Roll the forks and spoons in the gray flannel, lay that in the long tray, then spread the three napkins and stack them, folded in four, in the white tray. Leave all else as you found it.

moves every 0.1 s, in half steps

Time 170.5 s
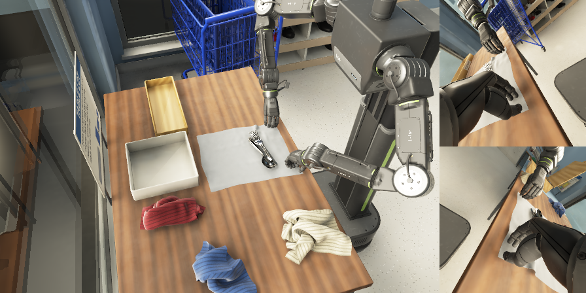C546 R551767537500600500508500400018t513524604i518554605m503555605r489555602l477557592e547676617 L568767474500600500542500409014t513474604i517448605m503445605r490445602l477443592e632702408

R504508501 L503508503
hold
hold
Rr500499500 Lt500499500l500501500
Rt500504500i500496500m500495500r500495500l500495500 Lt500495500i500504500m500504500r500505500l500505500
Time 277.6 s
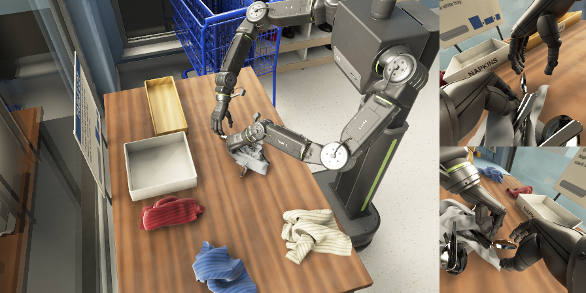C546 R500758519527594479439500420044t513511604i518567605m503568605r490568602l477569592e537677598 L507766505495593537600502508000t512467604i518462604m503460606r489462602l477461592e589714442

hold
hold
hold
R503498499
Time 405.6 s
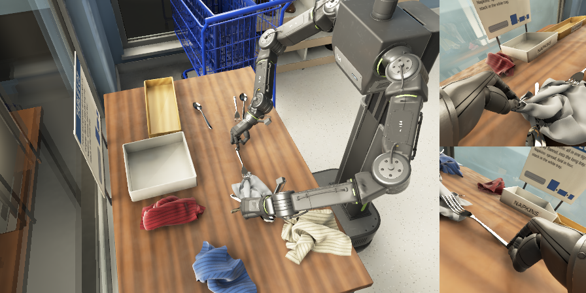C546 R512768502496593464406484470000t518537567i514543605m505536562r491534555l481532551e551706595 L519754422501591542600502494000t511463603i515458605m504460607r489462602l477461591e609687403

R496514520i498508501 L499498489
R496514524i498508501 L500498487
R495512528i498508501 L500498487
R494512530 L501500490
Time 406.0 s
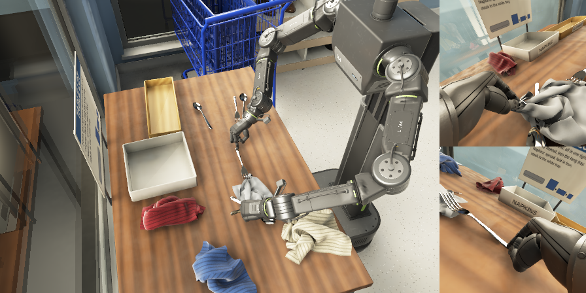C546 R512768505496593464406485470000t518537567i514544606m505536562r491534555l481532551e551705597 L518754420501591542600502494000t511463603i515458605m504460607r489462602l477461591e609687403

R493512534 L501498492
R493510540i498505500
R491510546e502484526 L500498500
R491510547i499504500
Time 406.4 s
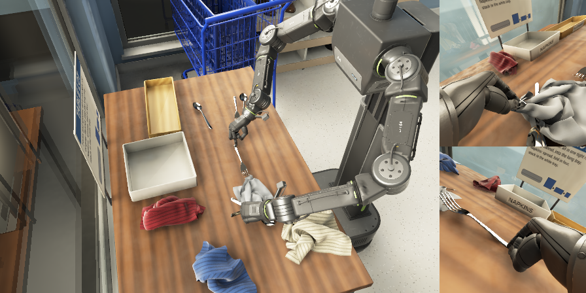C546 R510768510496593464406485470000t518537567i514545606m505536562r491534555l481532551e552704601 L519754418501591542600502494000t511463603i515458605m504460607r489462602l477461591e609687403

R491508547i499504500
R491508547i499503500
R494508544i499503500
R494508536i499502500
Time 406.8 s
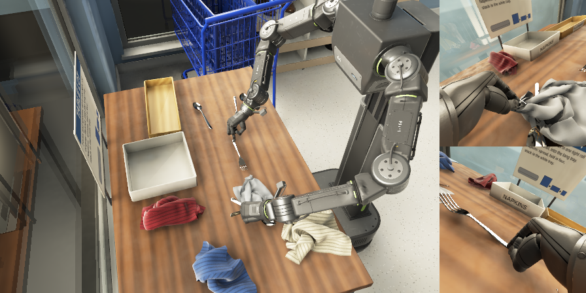C546 R509768516496593464406485470000t518537567i514545606m505536562r491534555l481532551e553701606 L518754418501591542600502494000t511463603i515458605m504460607r489462602l477461591e609687404

R497508528i499502500
Ri499502500
hold
Ri499503500
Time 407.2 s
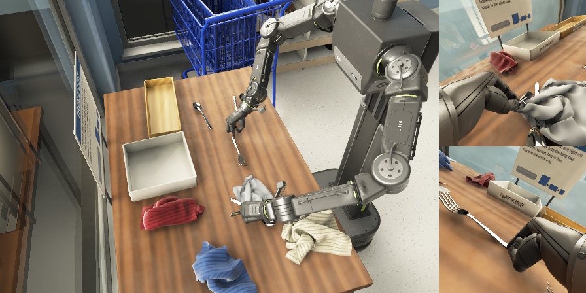C546 R508768520496593464406485470000t518537567i514543605m505536562r491534555l481532551e553700608 L518754418501591542600502494000t511463603i515458605m504460607r489462602l477461591e609687404

Ri499503500
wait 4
L501496503
hold
hold
L501498503
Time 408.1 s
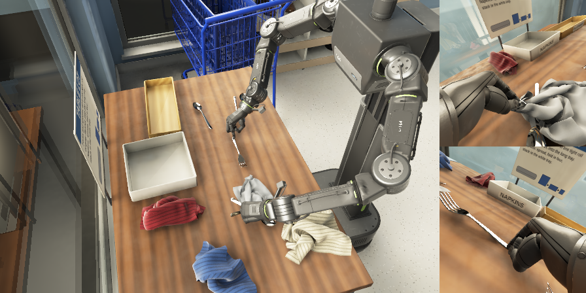C546 R508768520496593465406485470000t518537567i514543605m505536562r491534555l481532551e553700608 L519754418501591542600502494000t511463603i515458605m504460607r489462602l477461591e610687403

Ri499504500
Ri499504500
Ri499504500
R502506507i499504500
R500506513503502499500i499504500 L500496506500502500500
R497506522504502499500 L499494510
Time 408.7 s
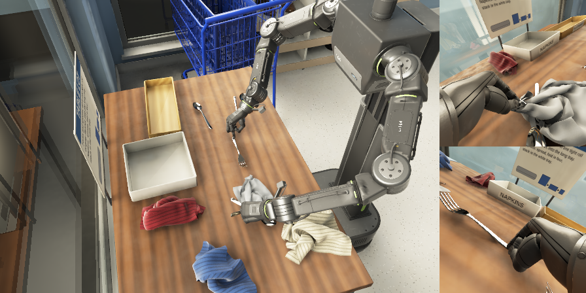C546 R508768520496594465406485470000t518537567i514543605m505536562r491534555l481532551e553700608 L519754418501591542600502494000t511463603i515458605m504460607r489462602l477461591e610687403

R493506535508504501500i499504500 L496490518500504500500
R489506547512506502500i499504500 L493488523500506500500
R486506556513506504500 L491486528500506500500
R484506560515508505500e499482521 L490484530500506500500i501514494
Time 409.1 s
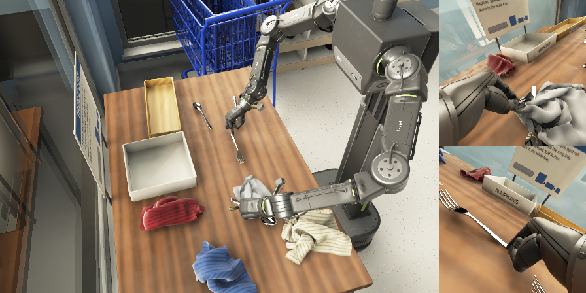C546 R507768526494595470405485472000t518537567i514542605m505536562r491534555l481532551e554698611 L518752421502591542600502491000t511463603i515458605m504460607r489462602l477461591e609687404

R483504564516508503500 L490484530500506500500e485492501
R485504565514508502500i499505501 L489486532500508500500t504482492i500516493m500509495
R484504568514506502500 L489488539500508500500t504480490i499517492m500510494
R485504571510506501500 L489492545500506500500t503486494i499513494m499508495
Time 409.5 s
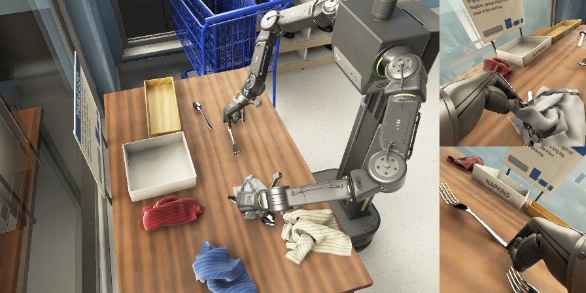C546 R504768536491597477404485475000t518537567i514542605m505536562r491534555l481532551e554695615 L516750427504591542599502488000t512463603i518458605m505460607r489462602l477461591e606685404

R486504575508506501500i498506501 L491496554500506500500
R486504580506504502500 L491498558500506500500
R486504580506504502500 L491500560500506500500
R486506580 L490500562
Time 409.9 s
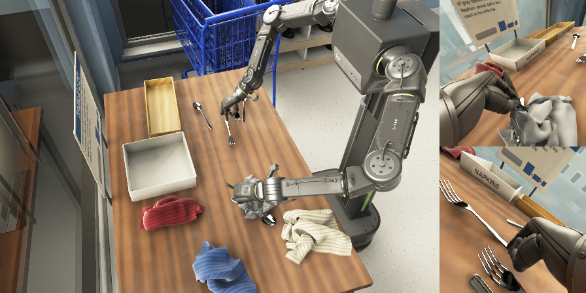C546 R501768548490598481404485476000t518537567i514543605m505536562r491534555l481532551e557691621 L514750435505591542599502484000t510462603i516458605m502460606r489462602l477461591e604686405

R486506580506504500500 L490500562500504500500
R488506582506504500500 L490500562500506500500
R488506582506504500500 L490500562e473500512
R486504582i499503500e515474526 L490502562500506500500t504485493e472500514
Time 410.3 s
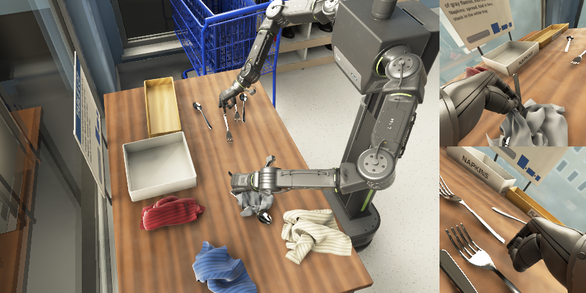C546 R499769561489598484404486478000t518537567i514544606m505536562r491534555l481532551e561688626 L512750446506591542598502481000t510462603i516457605m502460606r489462602l477461591e601687407

R486500580504504501500i499500500e513474525 L490500562t504486494e472498514
R487500578504504501500i500499500 L491500560500506500500
R488500574506504502500 L491500558
R488500570 L493500554500506500500
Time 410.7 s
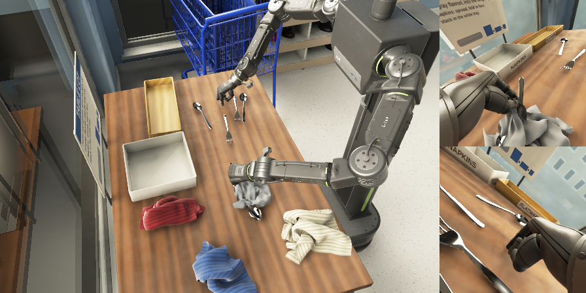C546 R496769574488598486403485479000t518537567i514542605m505536562r491534555l481532551e563684631 L511751456508591542598501479000t511462603i516457605m502460606r489462602l477461591e596687409

R490500556504502501500i500500499 L494500542
R494500538i500499499 L496500530
R499500521
R501500509i499504501
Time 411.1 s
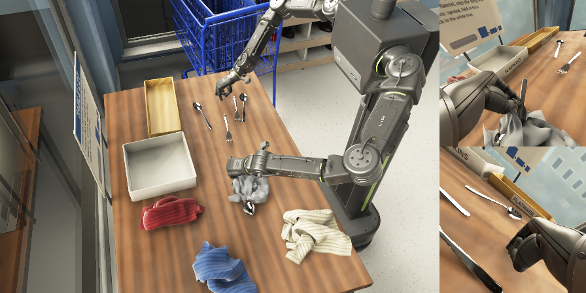C546 R495769581488598488403485480000t518537567i514541604m505536562r491534555l481532551e565682633 L509751461508591542597501477000t511462603i516458605m502460606r489462602l477461591e594687411

Ri500500501
Lt504485493
Ri500499500 L502498501t504486494
hold
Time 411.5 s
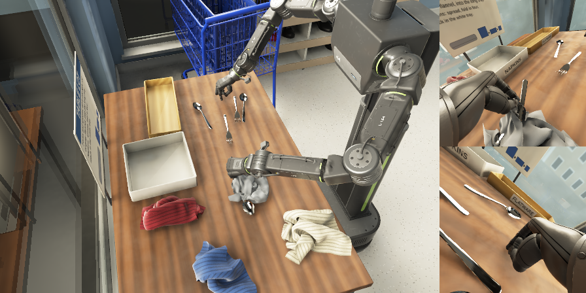C546 R495769582488598488403485480000t518537567i514541605m505536562r491534555l481532551e565682633 L510751462508591542597502477000t511462603i516458605m502460606r489462602l477461591e594687411

Ri500499500
R502494501i499500500 L503500505t504484493i500515494
R503486499i499500500 L500502513t504486494i500514494
R503472497i500499500 L498504525
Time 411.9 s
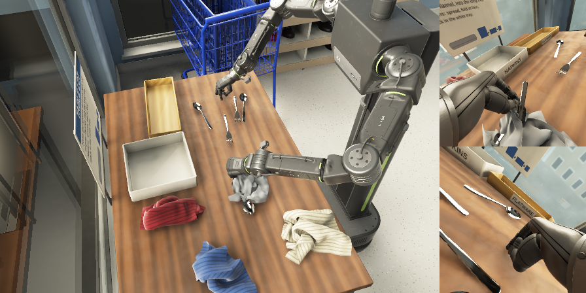C546 R495768582488599488403485480000t518537567i514541605m505536562r491534555l481532551e565681633 L509751462508591542597502477000t511463603i517458605m502460606r489462602l477461591e593687411

R502460492 L496506537t504484493i499514494
R504452487 L497508547t503486494i499513495
R507450477498498499500i500501500 L496510556
R510456463498496499500 L495512559
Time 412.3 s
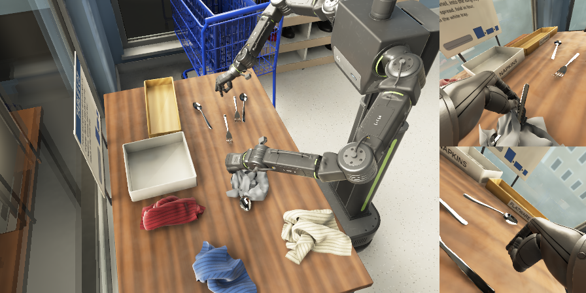C546 R495761580488598488403485480000t518537567i515539604m505536562r491534555l481532551e566678635 L508752469509591542597501477000t510463603i516458605m502461606r489462602l477461591e590688414

R512462449496492499500 L493514561499498502500e470508528
R515472435494490498500 L493516561e469508532
R516476427494488498500i500501500 L493518561499496502500
R517480422494488498500 L493518561t505484493i501514494
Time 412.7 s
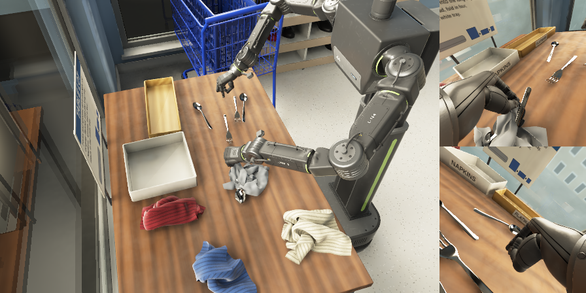C546 R497756572489598485404486476000t518537567i515539604m505536562r491534555l481532551e564677634 L507755478508591541597502478000t510463603i515458605m502461606r489462602l477461591e586690419

R516482419492488498500i500501500 L493518561500496500500t505486494i501513495
R516482419492488498500i500501500e470506475 L494518563t505484493i500514494
R516482419492488498500 L494518563500496500500t504486494i499512495
R518480420492488498500i500501500 L493518561
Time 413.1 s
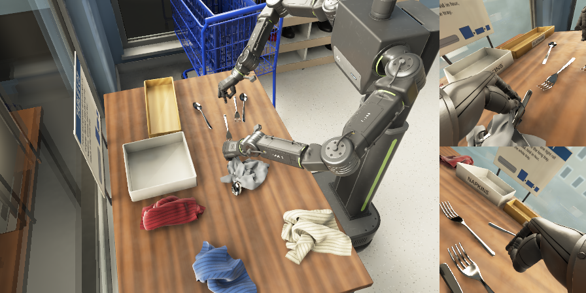C546 R499753557492598481406486470000t518537567i515538604m505536562r491534555l481532551e560678630 L506759490507591542598502480000t513463603i520460605m502461606r489462602l477461591e582694425

R517480422494488498500 L493516561
R516482427494488498500 L495516555500498500500i494510496
R515484435494490498500i499502501 L495514549500496500500m502505497
R512488451 L496510537
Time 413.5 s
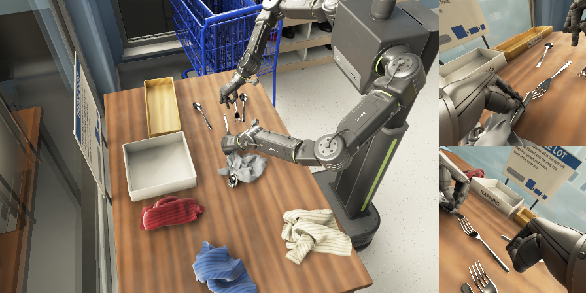C546 R502750544494597477408486464000t518537567i515538604m505536562r491534555l481532551e556680626 L504761499507591542598501481000t514463603i522460605m503462605r489462602l477461591e579698432

R509492467496496499500 L498508525
R506496481
hold
hold
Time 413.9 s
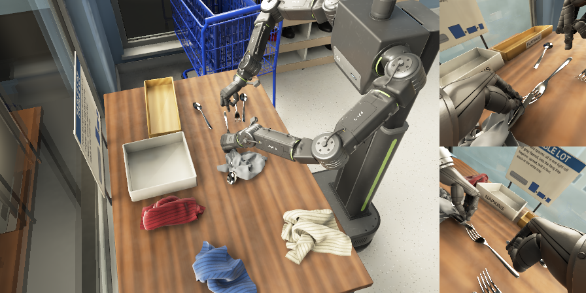C546 R503749540495597475408486462000t518537567i515539604m505536562r491534555l481532551e554681624 L503763503506591542598501482000t514463603i522460605m504461606r489462602l477461591e579699435

hold
hold
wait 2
L505498497
hold
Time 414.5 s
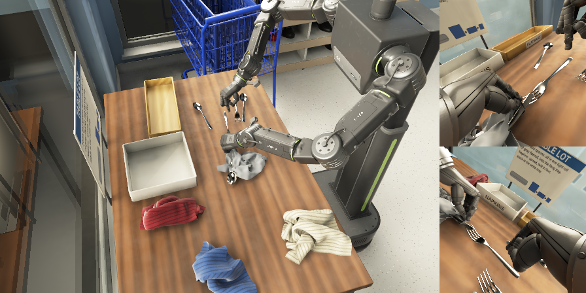C546 R503749540495597475408486462000t518537567i515539604m505536562r491534555l481532551e554681624 L504763502506591542598501482000t514463603i522460605m504461606r489462602l477461591e579699435

hold
hold
hold
R501504503502502501500
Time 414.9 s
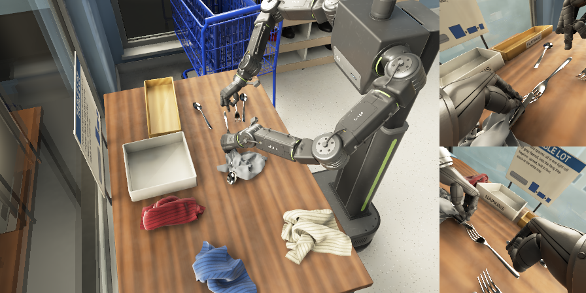C546 R503749540495597475408486462000t518537567i515539604m505536562r491534555l481532551e554681624 L504763502506591542598501482000t514463603i522460605m504461606r489462602l477461591e579699435

R500512506504506501500
R501528511508514502500
R499540515509520503500
R498550518513526506500
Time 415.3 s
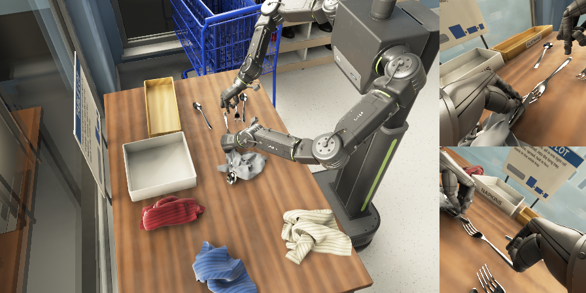C546 R502754542493598479406486469000t518537567i515539604m505536562r491534555l481532551e555684623 L504763502506591542598501482000t514463603i522460605m504461606r489462602l477461591e579699435

R498554520513528504500e497534476
R498552518513526504500
R499546515509520503500
R499538508508514502500
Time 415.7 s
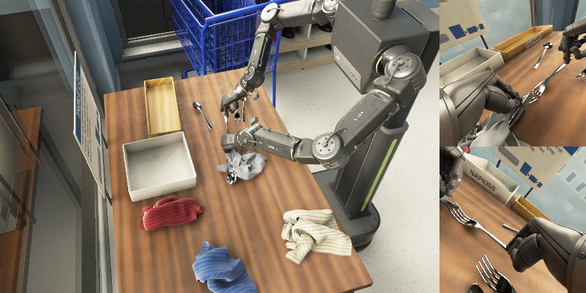C546 R501763546488598487403486482000t518537567i515539604m505536562r491534555l481532551e555689619 L504763502506591542598501482000t514463603i522460605m504461606r489462602l477461591e579699435

R501532504
R501524503
R502520501
R502516501
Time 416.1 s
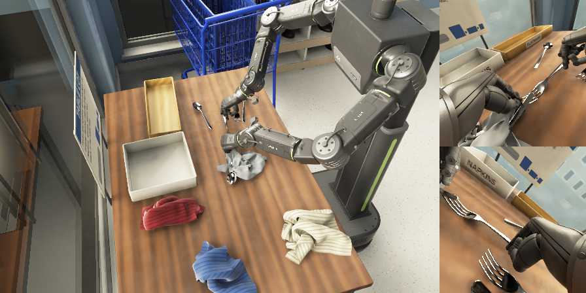C546 R501768546488599489402486484000t518537567i515539604m505536562r491534555l481532551e555692617 L504763502506591542598501482000t514463603i522460605m504461606r489462602l477461591e579699435

R503510499
R503506499
hold
hold
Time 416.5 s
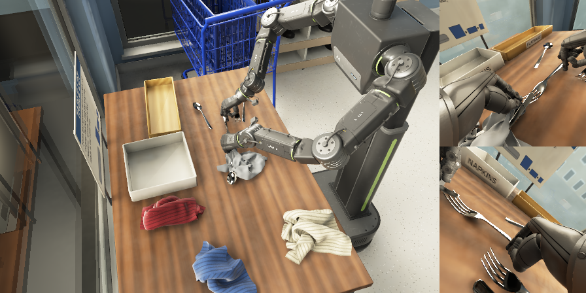C546 R501769546488599489402486484000t518537567i515539604m505536562r491534555l481532551e555693617 L504763502506591542598501482000t514463603i522460605m504461606r489462602l477461591e579699435

R500500506i500501500
R499500515
R497500528i500502501
R497498541
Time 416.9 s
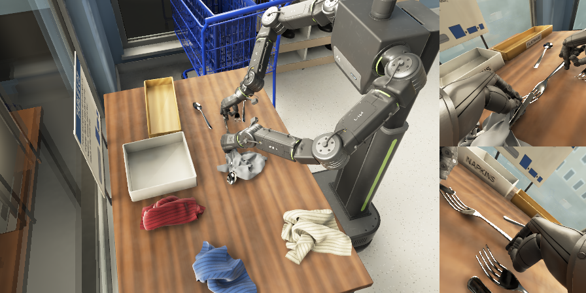C546 R501769549488599489402486484000t518537567i515539604m505536562r491534555l481532551e556692618 L504763502506591542598501482000t514463603i522460605m504461606r489462602l477461591e579699435

R496498551
R496500556
R493500559
R493500559i499501500e512478527
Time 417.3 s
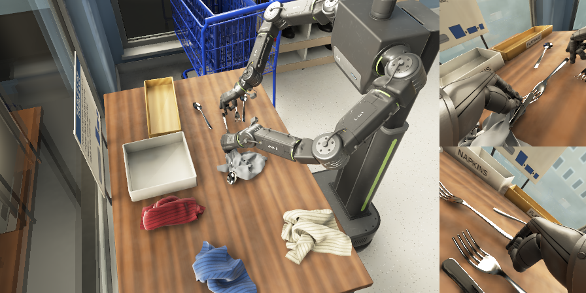C546 R500769557488599489402486484000t518537567i515540605m505536562r491534555l481532551e559690623 L504763502506591542598501482000t514463603i522460605m504461606r489462602l477461591e579699435

R493500559e513478525
R495500559e513478525
R496500556i499503501
R496500551
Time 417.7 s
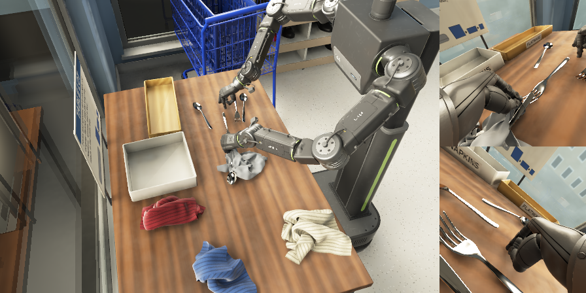C546 R499769567488599489402486484000t518537567i515539604m505536562r491534555l481532551e561686628 L504763502506591542598501482000t514463603i522460605m504461606r489462602l477461591e579699435

R496500543
R498500531
R498500518
hold
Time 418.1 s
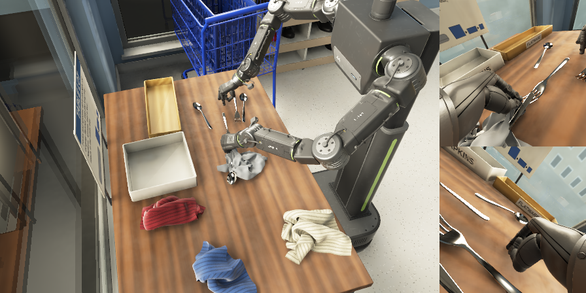C546 R498769573488599489402486484000t518537567i514541605m505536562r491534555l481532551e563684630 L504763502506591542598501482000t514463603i522460605m504461606r489462602l477461591e579699435

R501500503
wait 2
Ri499500500
R503496499
R501488496i500499500
R502476494
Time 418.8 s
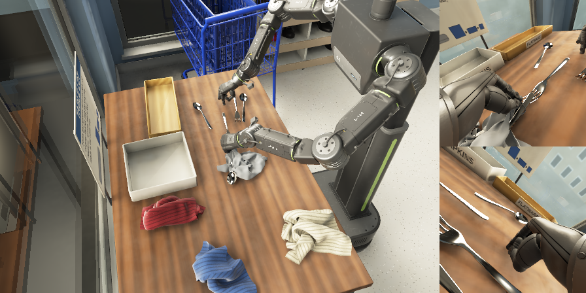C546 R498768573488599489402486484000t518537567i514541605m505536562r491534555l481532551e563684630 L504763502506591542598501482000t514463603i522460605m504461606r489462602l477461591e579699435

R501464490
R504456482
R504452474497498501500 L503498497
R507456458496498501500 L504498495
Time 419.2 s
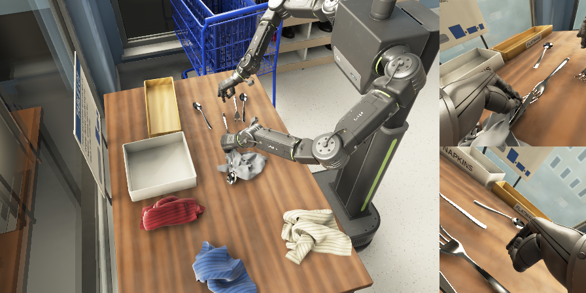C546 R498762571487599489402486484000t518537567i514541605m505536562r491534555l481532551e563681632 L504763502506591542598501482000t514463603i522460605m504461606r489462602l477461591e579699434

R510466444492496499500 L502498492
R512476426491494497500e476506477 L505498491
R514484412489494496500e470514469 L504498489
R515488404488492498500e468522462 L506498487
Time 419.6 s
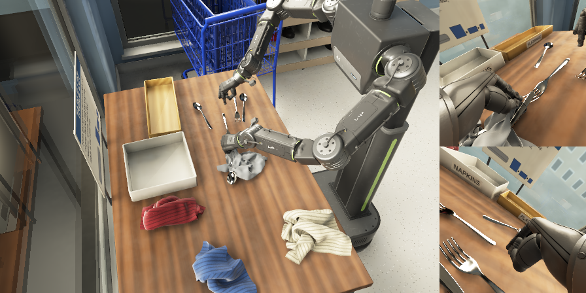C546 R499757560489598484403486482000t518537567i514541605m505536562r491534555l481532551e560682629 L504762501506591542598501482000t514463603i522460605m504461606r489462602l477461591e579699434

R518490401486492498500e469526460 L506498487
R518490401486492498500e470528456 L506496487
R518490401486494498500e471528455 L506496489
R515490402488494498500e470528450 L504496489
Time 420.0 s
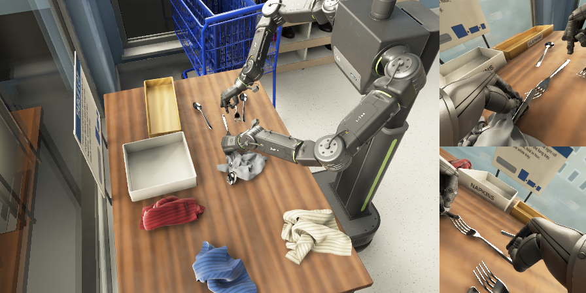C546 R502756543491597476403486479000t518537567i514541605m505536562r491534555l481532551e555686622 L504762499506591542598502482000t514463603i522460605m504461606r489462602l477461591e580698432

R515492404488494498500 L506496489
R515492410488494498500 L506496489
R514492420489494496500 L506496489
R512492439
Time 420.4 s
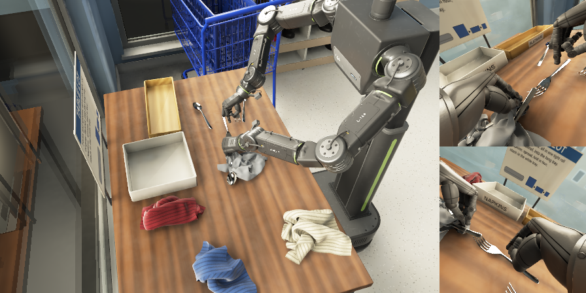C546 R504755528494595469404486476000t518537567i514541605m505536562r491534555l481532551e551690615 L505762497506591542598501482000t514463603i522460605m504461606r489462602l477461591e581698431

R509494459494496498500 L504498495
R506496477
hold
hold
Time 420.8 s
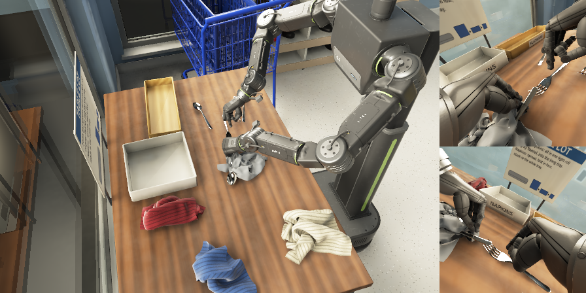C546 R505754522495594467404486475000t518537567i514541605m505536562r491534555l481532551e550692611 L505762497506591542598501482000t514463603i522460605m504461606r489462602l477461591e581698430

hold
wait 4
R500504500502500501500
R501510498506500502500
R497522495511502504500
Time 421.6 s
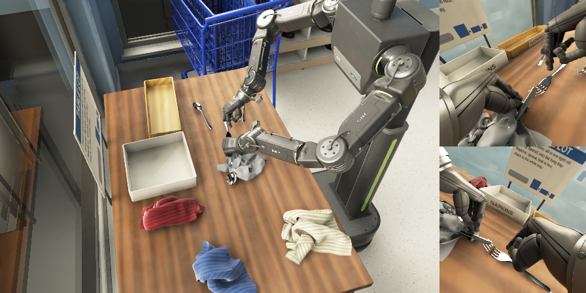C546 R504755522495595468404486475000t518537567i514541605m505536562r491534555l481532551e550692611 L505762497506591542598501482000t514463603i522460605m504461606r489462602l477461591e581698430

R496530492515502505500
R494536492519504506500e487514462
R494538492519504506500
R496534494517504506500
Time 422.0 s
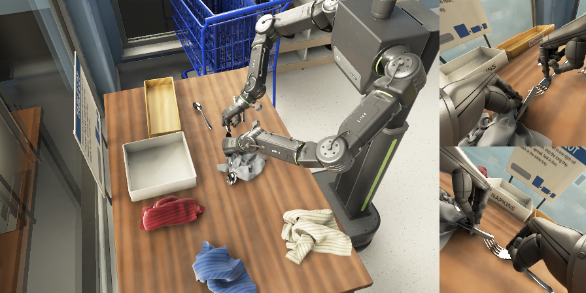C546 R503761521491597478404486475000t518537567i514541605m505536562r491534555l481532551e548695606 L505762497506591542598501482000t514463603i522460605m504461606r489462602l477461591e581698430

R499532496513502504500
R501526498
R501522498
R501518498
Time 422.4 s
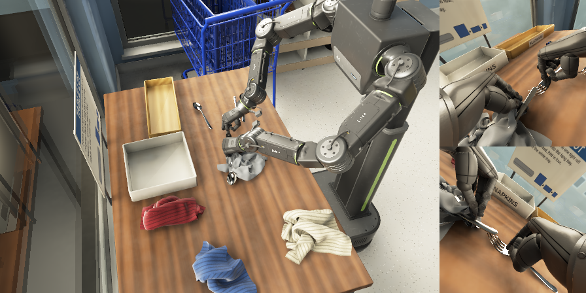C546 R503766521490598483404485475000t518537567i514541605m505536562r491534555l481532551e548697602 L505762497506591542598501482000t514463603i522460605m504461606r489462602l477461591e581698430

R502518501
R502514501
R502510501
hold
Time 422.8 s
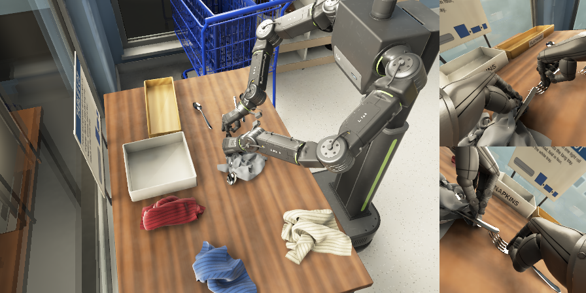C546 R503767521489598482404485475000t518537567i514540605m505536562r491534555l481532551e548698602 L505762497506591542598502482000t514463603i522460605m504461606r489462602l477461591e581698430

hold
R501510503
hold
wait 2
R501510509
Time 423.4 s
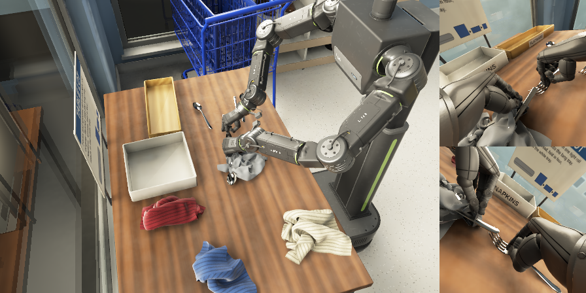C546 R502767520489598482404485475000t518537567i515539604m505536562r491534555l481532551e548698601 L505762497506591542598502482000t514463603i522460605m504461606r489462602l477461591e581698430

R501510515
R499510529
R497510541i500502501
R494510551
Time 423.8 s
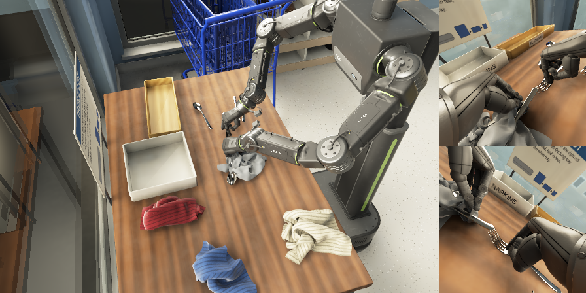C546 R502767524489598482404485475000t518537567i515539604m505536562r491534555l481532551e549698604 L505762496506591542598502482000t514463603i522460605m504461606r489462602l477461591e581698430

R492510556e506484532
R492510556i499503501
R491510558i499503501
R491510558
